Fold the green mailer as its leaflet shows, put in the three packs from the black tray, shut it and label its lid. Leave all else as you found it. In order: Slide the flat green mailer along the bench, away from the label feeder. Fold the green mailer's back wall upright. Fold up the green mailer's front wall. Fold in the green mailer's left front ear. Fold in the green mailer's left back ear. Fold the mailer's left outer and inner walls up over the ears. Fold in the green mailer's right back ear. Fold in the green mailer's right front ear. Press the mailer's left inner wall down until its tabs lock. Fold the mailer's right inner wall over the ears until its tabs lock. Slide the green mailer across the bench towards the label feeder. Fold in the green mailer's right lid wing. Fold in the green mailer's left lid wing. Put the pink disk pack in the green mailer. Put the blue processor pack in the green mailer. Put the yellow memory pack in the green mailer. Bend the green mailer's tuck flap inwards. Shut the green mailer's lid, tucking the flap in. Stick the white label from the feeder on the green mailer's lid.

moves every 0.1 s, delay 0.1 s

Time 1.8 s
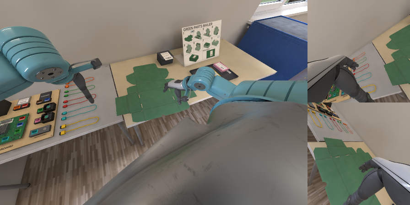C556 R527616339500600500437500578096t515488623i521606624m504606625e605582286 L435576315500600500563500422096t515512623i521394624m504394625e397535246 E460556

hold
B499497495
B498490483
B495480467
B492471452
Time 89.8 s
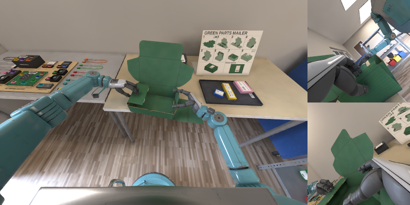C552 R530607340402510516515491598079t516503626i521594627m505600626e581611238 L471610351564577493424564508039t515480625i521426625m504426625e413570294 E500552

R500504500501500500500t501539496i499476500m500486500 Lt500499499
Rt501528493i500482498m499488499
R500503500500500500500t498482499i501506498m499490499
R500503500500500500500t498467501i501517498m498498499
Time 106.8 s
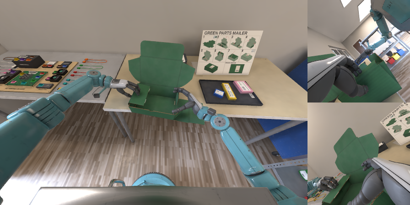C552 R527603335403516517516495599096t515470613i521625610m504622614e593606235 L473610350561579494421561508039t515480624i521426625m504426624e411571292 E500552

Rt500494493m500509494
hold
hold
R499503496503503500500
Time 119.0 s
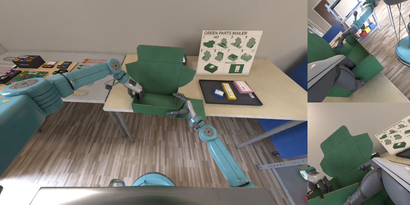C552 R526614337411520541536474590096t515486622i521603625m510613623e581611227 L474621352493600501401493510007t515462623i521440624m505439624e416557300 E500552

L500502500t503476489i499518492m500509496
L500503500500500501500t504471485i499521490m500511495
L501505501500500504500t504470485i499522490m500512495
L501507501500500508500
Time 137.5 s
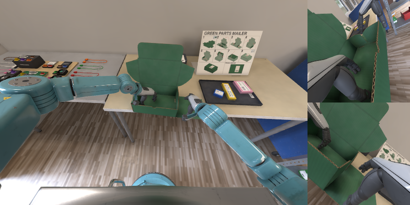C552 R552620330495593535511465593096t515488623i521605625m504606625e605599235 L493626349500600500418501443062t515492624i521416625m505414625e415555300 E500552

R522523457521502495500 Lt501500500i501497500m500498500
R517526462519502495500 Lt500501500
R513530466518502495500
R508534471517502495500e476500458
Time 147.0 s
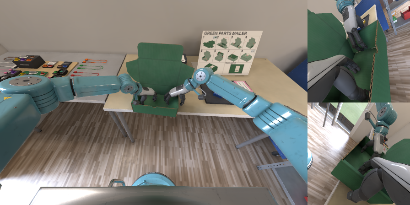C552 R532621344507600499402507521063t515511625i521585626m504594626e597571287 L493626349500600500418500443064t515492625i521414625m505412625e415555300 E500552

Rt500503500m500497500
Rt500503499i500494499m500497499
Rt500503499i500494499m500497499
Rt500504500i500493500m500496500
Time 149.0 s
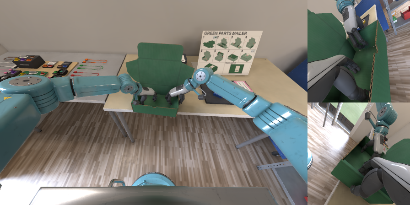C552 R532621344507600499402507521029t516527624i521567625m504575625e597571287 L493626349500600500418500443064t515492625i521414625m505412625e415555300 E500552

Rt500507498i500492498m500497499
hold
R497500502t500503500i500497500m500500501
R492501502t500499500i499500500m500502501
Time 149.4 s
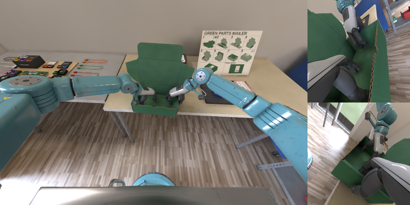C552 R532621344507600499402507521026t516528624i521566625m504573625e597571287 L493626349500600500418500443064t515493625i521414625m505412625e415555300 E500552

R491501502500500501500t500499500i499502500m500503500
R493501502t500504499i499500500m500501500
R495501502t500505499i501500500
R495501502i500501500m500501500
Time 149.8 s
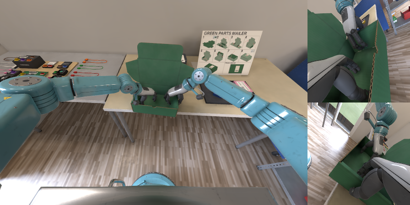C552 R530621344506600499402506521036t515520624i521567626m504575625e595572288 L493626350500600500418500443065t515493624i521414625m505412625e415555300 E500552

R495501501t501508499i500501500m500499500
R495501501t501510499m500498500
Rt501512498m500496500
Rt500504499
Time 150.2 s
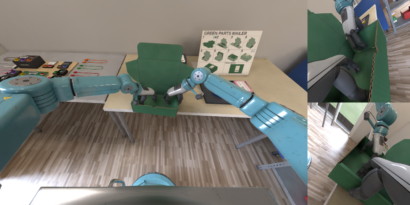C552 R529621344506600499402506521037t515518625i521569626m504573625e595572288 L493626349500600500418500443065t515493624i521414625m505412625e415555300 E500552

Rt500510499i500495499m500499500
R497501501t501521496i500488497m500497499
Rt503532491i500482494m500493497
Rt504541485i499480492m500491496
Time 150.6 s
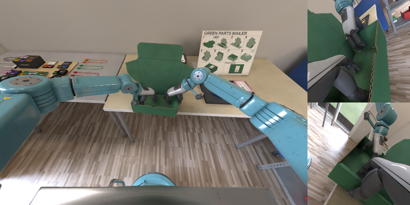C552 R530621344506600499402507521027t515521624i521560623m504568624e595572288 L493626350500600500418500443065t514493624i521414625m505412625e415555300 E500552

R496501501t504538486m500493498
R497500500t504537485i499485494
R498500500
R499501500i500483493e501497501
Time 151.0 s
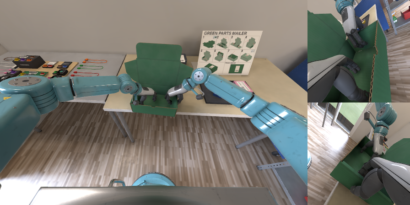C552 R530621344506600499402506521020t514526623i520560623m504563622e596572287 L493626350500600501418500443068t513495624i521414625m505412625e415555300 E500552

R499501500t505532487i500484493
R500501500t505534486i500482493m500497499
hold
R500500501t506538484i501476491m501490497
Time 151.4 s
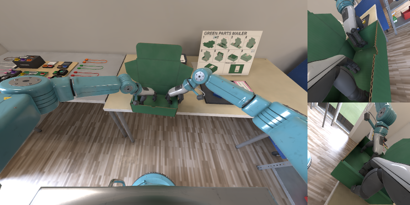C552 R531621344505600499402505521019t514528623i519561624m504563622e596571287 L493627350500600500418500443068t513495624i521413625m505412625e415555300 E500552

hold
hold
Rt507536485i504480492m500494498
Rt506529489i504486495m500499500
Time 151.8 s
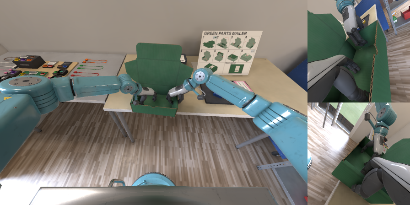C552 R532621344506600499402506521005t514534623i518552622m505556620e597571287 L493627350500600501418500443068t513496624i521414625m505412625e415555300 E500552

Rt503518493i502495498m500504502
Rt501513495i500498499m500505502
Rt500508497i500501500m500506502
R495500500t500504499i500503501m499505502
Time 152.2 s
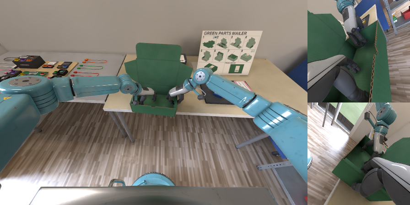C552 R532621344506600499402506521009t515533623i521553623m505561623e597571287 L493627350500600501418500443068t513496624i521414625m505412625e415555300 E500552

Rt500503500i500504502m499504502
Rt501504499i500502500
Rt501501501i500506501m500498501
hold
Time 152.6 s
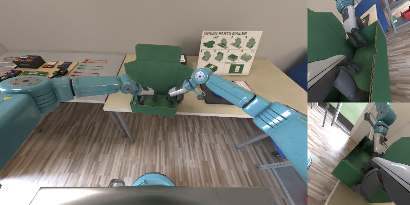C552 R531621344506600499402506521016t514530624i521558624m504564625e597571287 L493627350500600501418500443068t513496624i521414625m505412625e415555300 E500552

R498500501t501500500i500502501m500499500
R503500501500499504500t501505499i500501500
R507499502501498509500t502514496i500494498m500498499
R508499502502498511500t503525491i499487495m501493497
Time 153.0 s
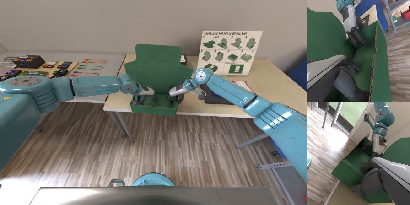C552 R532621344500600499402500519013t515532624i521559624m504562625e598572286 L493627350500600500418500443068t513496624i521414625m505412625e415555300 E500552

R505500501502499511500t503526490i499485495m501492497
R502500501502500509500t503530485i499482492m500491496
R501501501t504532484i499480490
R499504502499500495500t505532483i501478489m500491496
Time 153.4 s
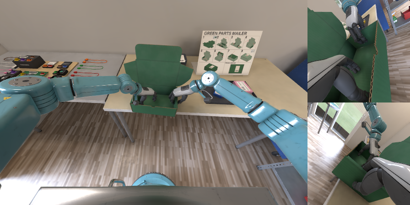C552 R533621344488599502403488518003t515539622i520557624m504558623e601575282 L493627350500600501418500443068t513496624i521414625m505412625e415555300 E500552

R498508502497500487500t505532483m501490496
R497511501496500483500i498478489
R498515501497500483500
R499516501498500488500
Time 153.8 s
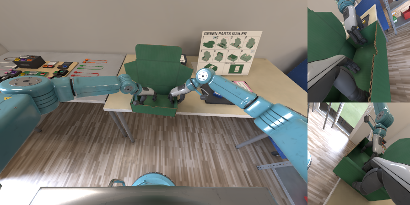C552 R533621345507600499402507518003t516538623i520555623m505556622e596571288 L493627350500600501418500443068t512495624i521413625m504412625e415555301 E500552

R501514501498500493500
R502509501498500498500t504535481i500481491
R503504500499500501500
R503504501500500502500
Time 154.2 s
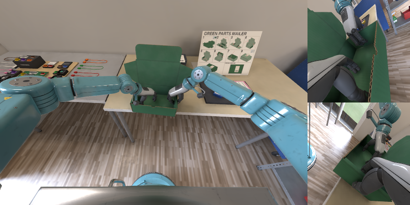C552 R533621344511599498402511518003t515537623i518555623m505556623e596570289 L493627350500600501418500443068t512495624i521413625m505412625e415555301 E500552

R502504501
hold
hold
R500503502 L498496499t503492500i500504500m500507500
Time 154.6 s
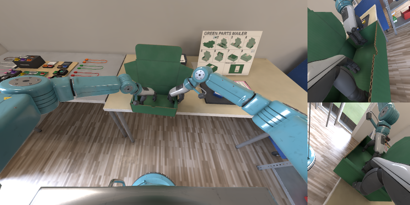C552 R533621344509600498402510518003t515537623i518555623m505556623e596570288 L493627350500600501418500443068t513495624i521413625m505412625e415555300 E500552

R499503501 L498479499t503479499i500512500m500511500
R499502501 L497460498500502499500t503467494i500522498m500515498
R500501500 L495452492t504460488i500527495m500517497e484472498
L496461489500502500500t499506501i500499500m499500501
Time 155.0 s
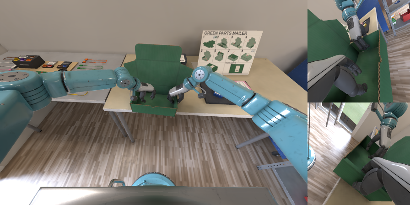C552 R533621344510600498402510518003t515537623i518555623m505556623e596570288 L491613347500600500417500445015t517462619i521435623m505429623e410547300 E500552

L499481493t498514505i500495502m499500502
R500501501 L500496497t498514506i500496503m500501502
Li500502501
Li500503500m500504500
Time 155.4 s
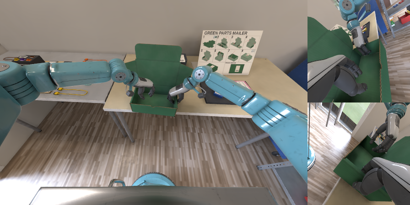C552 R533621344510599498402510518003t515537623i518555623m505556623e596570288 L491607345500600500416500446028t515474625i521432625m504430625e408544299 E500552

R500500500 L500500500m500503500
R500501501500499500500 L500491495
R499501502 L501480488
R498501504500497499500 L510480485500503500500
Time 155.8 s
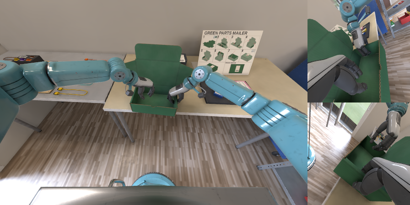C552 R533621344510600498402510517003t515537623i518555623m505556623e595570288 L491603343500600500416500446025t515473625i521433625m504433625e407542298 E500552

R498501507500495499500 L523488485501508500500
R498501509500494500500t506534482i502479490 L534494487501514500500
R497501510500493500500 L540497487502519500500
R497501511500493500500 L539500490502520500500e531501511
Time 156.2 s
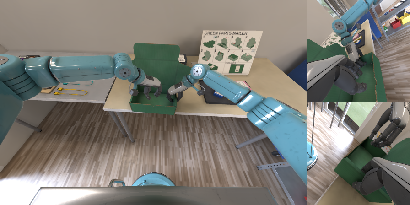C552 R532621348510599499401510509003t516537623i519555623m505556623e591569291 L504599337500600502407501462025t515473625i521433625m504433625e415541302 E500552

R497501510500493500500 L535501494502517500500
R498501507 L531502498502514500500
R499501503501498499500 L528505500501512501500
L527508502501511501500
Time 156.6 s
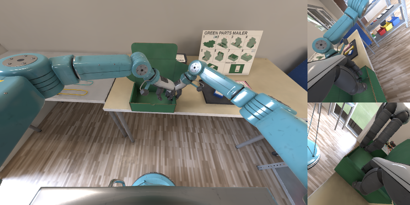C552 R531620351510599500401510502003t516537623i519555624m505556623e587568294 L518600335500600504401501484025t515473625i521433625m504433625e428543305 E500552

R500501500500500500500 L525510504501509500500
L517508503501506500500
L507504501500502500500
hold
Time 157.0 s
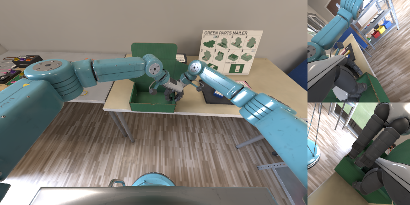C552 R531620351510600500401510502003t516537623i519555624m505556623e587568293 L525603336500600505400500493025t515473625i521433625m504433625e436547305 E500552

hold
hold
hold
Rt503531484i500481490 L498504502500504500500
Rt502525489i501485494m500495498 L497508503500508500500
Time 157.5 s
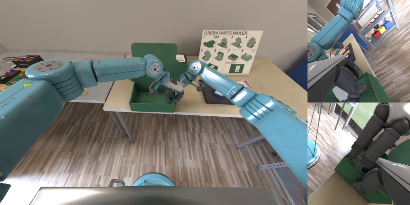C552 R531620351510600500401510502003t516537623i521555624m505556623e587568293 L525604336500600505400500495025t515473625i521433625m504433625e436547305 E500552

Rt501520492i499489496m500497499 L497509502
Rt499517493i497492496m500498499 L498508500
R500502500t499515494i498492497m500499499 L498509500
R500503501t500513495i500493497 L497512500
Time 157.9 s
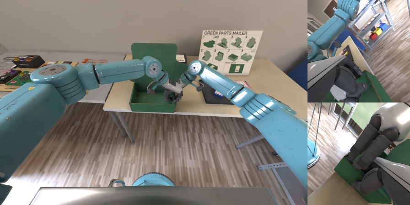C552 R531621351510599500401510502004t516537623i520556624m505557623e587568294 L525606337501600505400501500025t515473625i521434625m504433625e437550305 E500552

R500503501t500511496 L496516500
R500504501t499510497i500493498m500499500 L495518500
Ri500493498 L494520500i501498502
Rt499509497i500494498 L494521501i501497502
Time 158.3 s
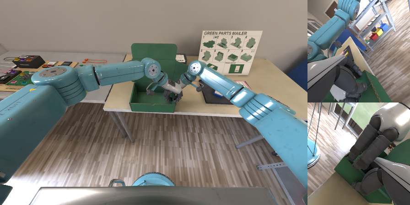C552 R531621351510599500401510502005t516536623i521556624m505557623e586568294 L525606337504600506400504500024t515473625i521435624m504433625e436551305 E500552

hold
L494521500
Li501496503
hold
Li501495503
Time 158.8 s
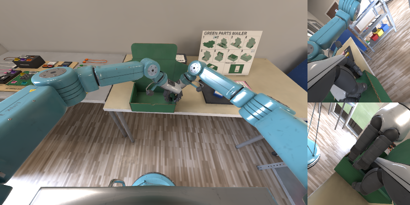C552 R531621351510599500401510502005t516536623i521556624m505557623e586568294 L525606338505600505400505500024t515473625i521435625m504433625e436552305 E500552

hold
Rt500513496i499492497m500498499 L495521500i501494502
R500503501t502524490i499485493m500494497 L496517500
R500502501t504534483i499479489m500491495 L497512500i500493502e504496501
Ri499478489 L498509499
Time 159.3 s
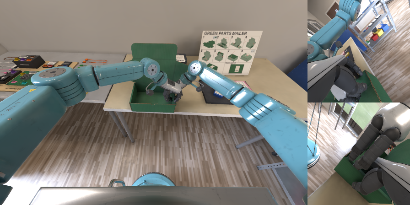C552 R531621351510599500401510502004t516537623i521556624m504556623e587568294 L524606337504600505400504500024t515473625i521434626m504433625e436550305 E500552

R500501501t504534482i499478489m500491496 L499507499
hold
hold
R500502501 L499510500
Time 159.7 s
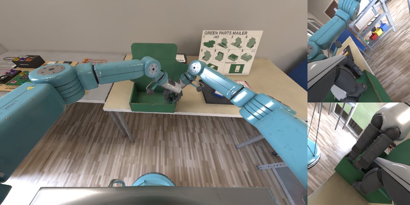C552 R531621351510599500401510502003t516538623i520556624m504556623e587568294 L524606337502600505400502500025t515473625i521433626m504433625e436549305 E500552

R500503501 L499512500
R500504501 L498516500i501494500
R500505501 L497519500
R500507501 L496521500
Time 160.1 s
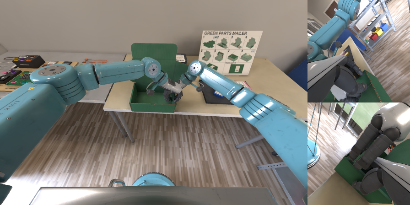C552 R531621351510600500401510502003t516538623i520556624m504556623e587569294 L525606337503600505400503500025t515473625i521434624m504433625e436550306 E500552

R500508501 L495522500
L495522500
Li501492503
hold
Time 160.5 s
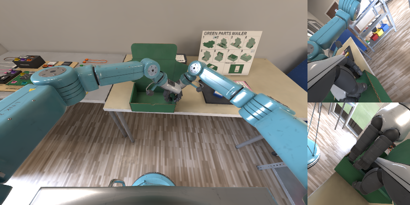C552 R531621351510600500401510502003t516538623i520555624m504556623e586569294 L525606338504600505400504500025t515473625i521434624m504433625e436551306 E500552

hold
R500506501 L497512499i501492504
R500504501 L497501498t500503499i501488503m500497500
R500503501 L493490498499498504500t500509500i501482502m500491500
R500502501 L485481498499494502500t500514500i501476499m500486500
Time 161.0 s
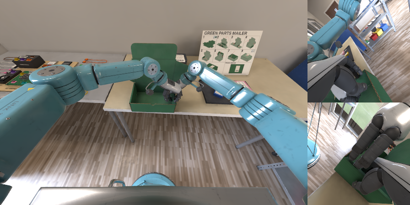C552 R531621351510599500401510502003t516537623i520555624m504556623e587568294 L523605336502600505400502500030t515475624i522427627m504431625e435549305 E500552

Rt503533482i499477488m501490495 L462480504498484501500t500517500i500485498m500484500e462478496
L442490509495474500500t500514500i499494499m500487500e446480490
L439502520496468499500i499501500
L447513529498468500500
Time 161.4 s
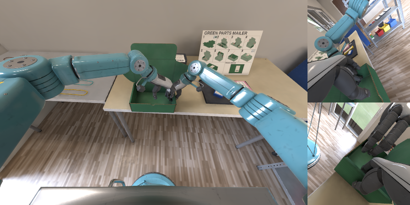C552 R531621351510599500401510502003t516537623i521555624m504556623e587568294 L506599339500600501404501472067t515493625i522409626m504413625e416542302 E500552

L460521531499473500500
L471529528500478500500
R501502500 L482538522500485501500
L491545517500492501500
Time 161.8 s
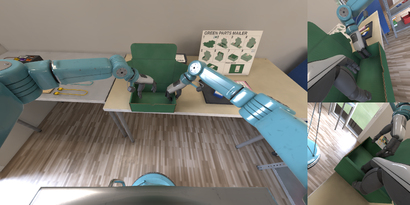C552 R531621351510600500401510502003t516538623i521556624m504556623e587568293 L490609351500600500421500438069t515495625i521411626m504412625e411546300 E500552

L497540517e514520503
L499530519501499500500e516515503
L500516514
hold
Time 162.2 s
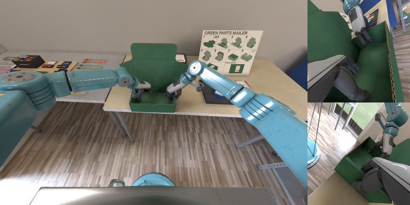C552 R531621351510600500401510502003t516538623i521556624m504556623e586568293 L488624359500600500424500435069t515495625i521411626m504412625e417553301 E500552

L500501501
hold
hold
B502494504
B506483510
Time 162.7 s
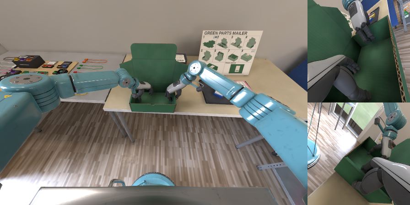C552 R531621351510600500401510502003t516538623i521556624m504556623e587569294 L488625359500600500424500435069t515495625i521411626m504412625e417554301 E500552

B511472517
B516462523
B519453528
B522447532
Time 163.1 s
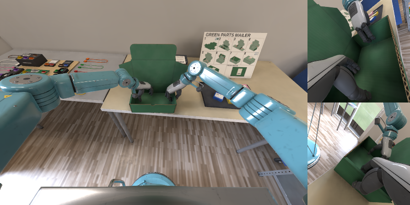C552 R531621351510599500401510502003t516538623i521555624m504556623e589568296 L488625359500600500424500435069t515495625i521411626m504412625e419554301 E500552

B523444534
B524442535
B524443535
B522447533
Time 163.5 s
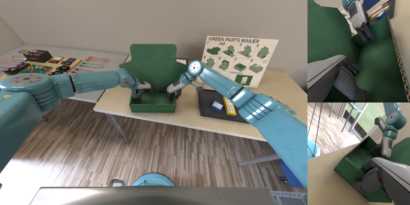C552 R531621351510599500401510502003t516538623i521555624m504556623e589568296 L488625359500600500424500435069t515495625i521411626m504412625e419554301 E500552

B519453529
B516460524
B513469519
B508479513
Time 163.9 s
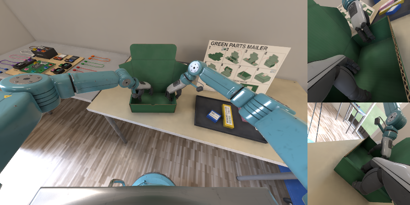C552 R530621351510600500401510502003t516538623i521555624m504556623e587568295 L488625359500600500424500435069t515495625i521411626m504412625e417554301 E500552

Rt503533483 B504491506
L499500499
hold
hold
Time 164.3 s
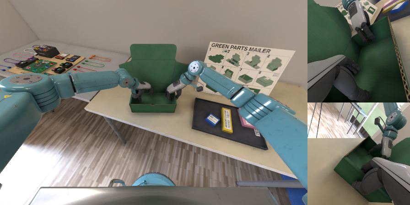C552 R531621351510599500401510502003t516537623i521555624m504556623e587568293 L488625359500600500424500435069t515495625i521411626m504412625e417554301 E500552

hold
hold
R500500500
hold
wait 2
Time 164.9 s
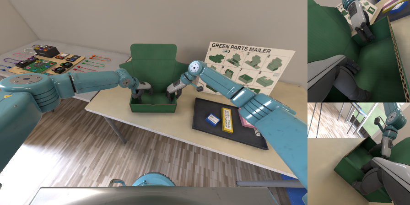C552 R531621351510599500401510502003t516537623i521555624m504556623e587568293 L488625359500600500424500435069t515495625i521411626m504412625e417554301 E500552

Rt503532485 L500500499
Rt501516494i499489495m500495498 L501501491500499500500
Rt500500499i500501500m500501500 L501501483500497500500
R501499500t500499500 L500502484
R501495501500500501500t500499500i500501500m500501500 L500504489499498500500
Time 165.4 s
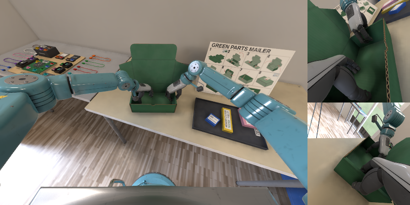C552 R531621351510599500401510502007t516535624i521557624m504557623e587568293 L488625354500600501426500433069t515495625i521411626m504412625e414553300 E500552

R501474503500502506500t500499500i500502500m500502500 L500510494499499500500
R504454505500504511500i500501500 L501513498
R513456505498507508500t500492500i500508501m500508501 L500512499
R523471504495511503500t500486500i500514501m500514501
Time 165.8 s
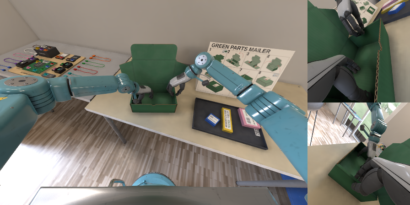C552 R533606353500600499400500508013t516532624i521560624m504561624e591565293 L489626354500600501427501432070t515497624i521412626m504412625e414555300 E500552

R538484503490519502500t499483500i500519501m500519501 Lt501498500i500500499
R550492501487527504500t499483500i500520500m500519501 L498512498t501497500i500499499
R551499504487530508500t500483500i500519500m500518500e532499479 Lm500498501
R544502508488530512500t500482500i500518500m500518500 Lt501496500
